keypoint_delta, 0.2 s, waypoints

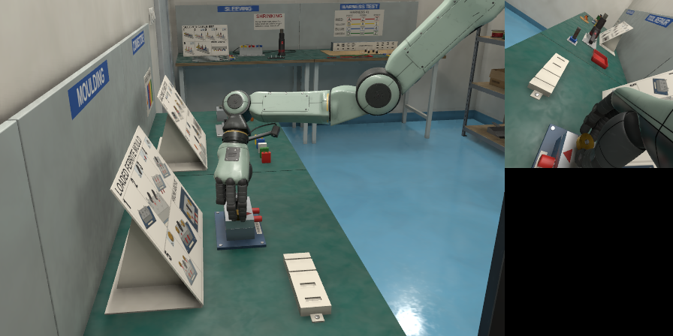R -38 515 1071, -1 100 0, -14 0 -99, 24, tips 20 34 149, 31 77 150, 9 76 151, -13 48 79. Base. Camera 597, 0 35 94, 100 1 0

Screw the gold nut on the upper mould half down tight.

R499501500498499482503499517t502523492i498488496m499491495r500500496 B500500500
